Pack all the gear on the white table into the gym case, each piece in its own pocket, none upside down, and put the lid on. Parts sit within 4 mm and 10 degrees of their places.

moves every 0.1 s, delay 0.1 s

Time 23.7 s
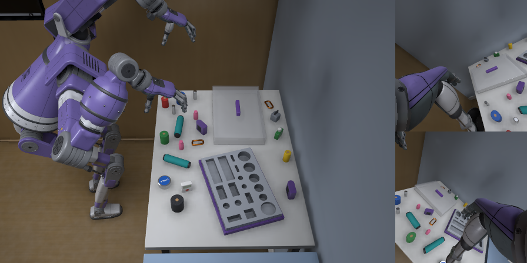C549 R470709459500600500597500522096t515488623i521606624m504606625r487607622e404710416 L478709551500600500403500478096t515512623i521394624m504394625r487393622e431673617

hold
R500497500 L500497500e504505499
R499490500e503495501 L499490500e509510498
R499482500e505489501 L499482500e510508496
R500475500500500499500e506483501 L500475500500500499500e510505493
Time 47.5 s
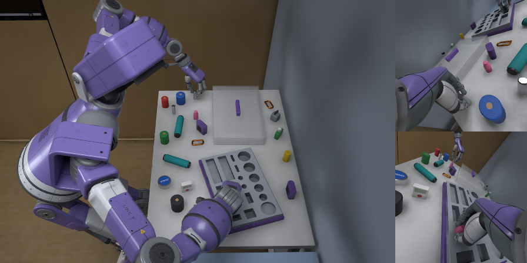C549 R520774408500600500525500597017t515530624i524560626m506563625r490542556e472704329 L494775550500600500410500544012t515467625i524440626m506441625r490460566e412686564

Rt500492500i500511500r500499505 Lt500497499m500501499
Rt500492500i500507500r500499505 Lt501492497i499503498m500502498r500500499
Rm500501500r500499506 Lt501487496i499504498m500502498r500500497
Rt500498500i500499500r500499505 Lt501486496i498506498m500504498
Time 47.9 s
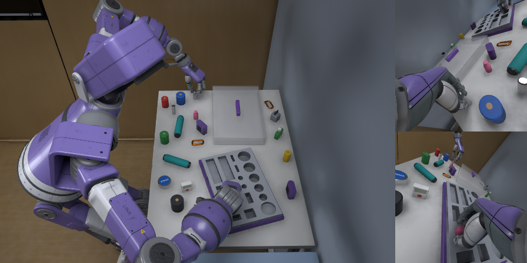C549 R520774408500600500525500597031t515523624i524569626m506569625r490541560e472704329 L494775550500600500410500544009t515467625i524442626m506443625r490460566e412686564

Rt500501500 Lt501488497i498507498m500505498r500500497
Rt500504500r500500503 Lr500500497
Rt500505499i500498499m500498499r500500501 Li499508497
Rt500509499i499496499m500496499r500501499 Lr500500497
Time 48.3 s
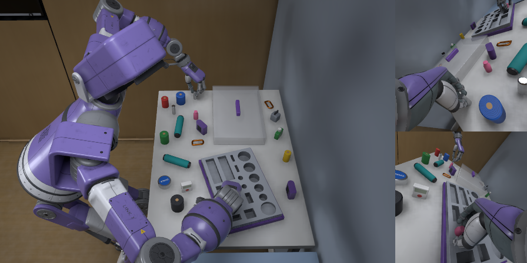C549 R520774408500600500525500597031t515522624i524569626m506569625r490540565e472704329 L494775550500600500410500544008t515465624i524441626m506442625r490460563e412686564

Rt501510498i499495499m500495499r500500497
Rt500499501i500502501m500502501r500500501 Lt502489496r500499497
R500498500m500503501 L500498500
R500491500 L501491499
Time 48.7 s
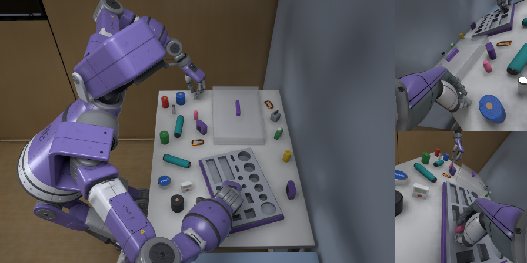C549 R520774408500600500525500597019t516531623i523565625m506565625r490540564e472704329 L494775550500600500410500544007t515465625i525442626m506443625r490459559e412686564

R499482500500499500500i500501500 L502482495r500499498
R493473500500496500500t500499500 L506477482500501500500
R485470501500492500500t500498500i500501500m500501500 L511476467e503499500
R476476502500488500500t500493500i500507500m500507500 L516480457r500499499
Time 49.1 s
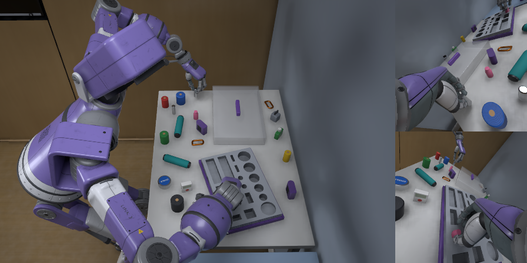C549 R519767408500600500522500597028t515525625i524569626m506568625r490540566e471702327 L495768547500600500411500545007t515465624i525442626m506443625r490458557e410684563

R469486503500484500500t500488500i500512500m500512500e494491495 L518485453
R466494504500482500500t500486500i500514500m500515500e495496497 L517490452
R466498504500482501500e495501497 L518493452499500500500
R465500503500482501500e496502498 L518495450499501500500
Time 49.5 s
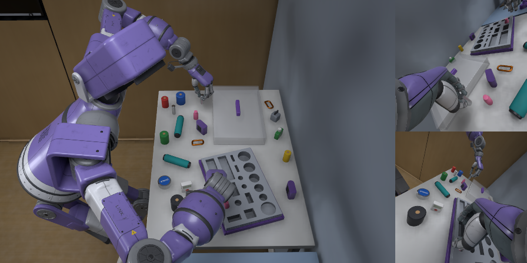C549 R506759409501600500500500600049t515515625i524579626m506579626r490540566e468698325 L502761527500600500411500545007t515465624i525442626m506443625r490457556e417686565

R465501503500483501500e497501498 L518495450
R465502503500483500500e498501499 L518495450
R466505503500482500500 L518496451t503488497
R467510503500483501500 L519496451
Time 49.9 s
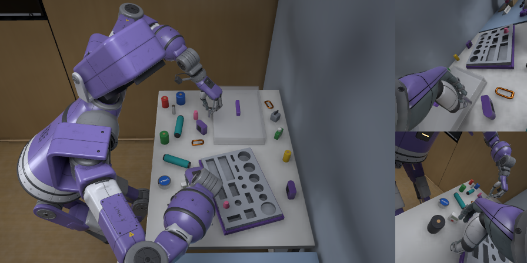C549 R491760411501600500473500596059t515510625i524584626m506585625r490540566e467699324 L510759505500600500411500546007t515465624i525442626m506443625r490457556e434694565

R471514503500485501500 L519496450500501499500
R481515502500490500500 L518495450e551516480
R492514501500496500500 L517496451e550513476
R497510500 L518496450500501500500
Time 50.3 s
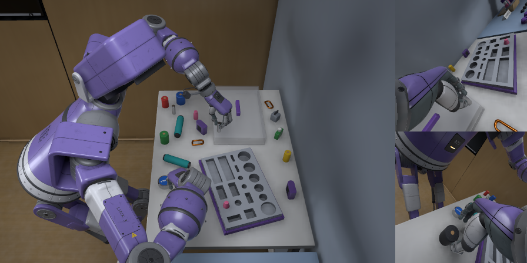C549 R479765412501600500453500588060t515510625i524584626m506585625r490540566e467702325 L518757483500600500412500547007t516465625i525442626m506443625r490457556e455702558

L518496451
L518496451
R500500500 L517497451
L518498450e537505458
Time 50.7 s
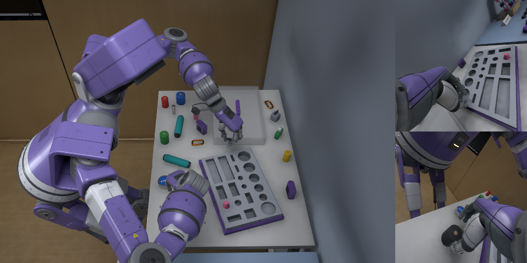C549 R478767412500600500453500588060t515510625i524584626m506585625r490540566e467703325 L526756461500600500412500548007t516465625i525442626m506443625r490457556e476708544

L518500451500501500500e533503457
L518503451e528505456
L516508454e522508457
L513513462499501499500e515508464
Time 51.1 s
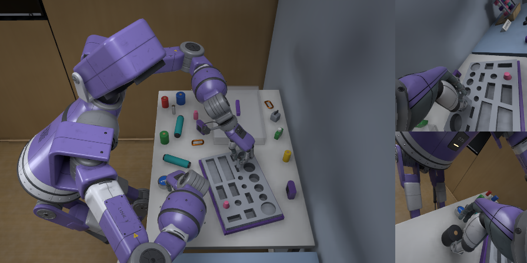C549 R478768412500600500453500588060t515510625i524584626m506585625r490540566e467703325 L534756440499600500413499548007t516465625i525442626m506443625r490457556e491711524

L509517475
L505516488
L501513497
L500507500
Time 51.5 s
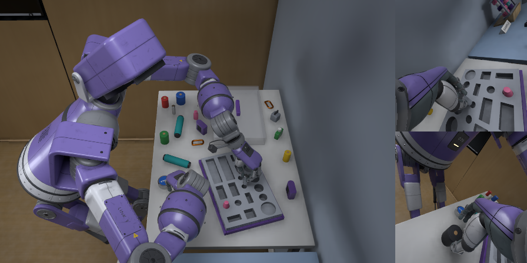C549 R478767412500600500453500588060t515510625i524584626m506585625r490540566e467703325 L538762427500600500413500549007t516465625i525442626m506443625r490457556e495714513

hold
hold
hold
L500500500
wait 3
R500502501 L499501501
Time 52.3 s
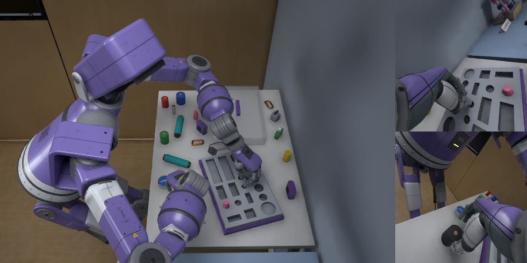C549 R478767412500600500453500588060t515510625i524584626m506585625r490540566e467703325 L538764427500600500413500549007t516465625i525442626m506443625r490457556e495716513

R500504501
R500506500 L499502501
R500506500 L499503501
R500505500 L500504501
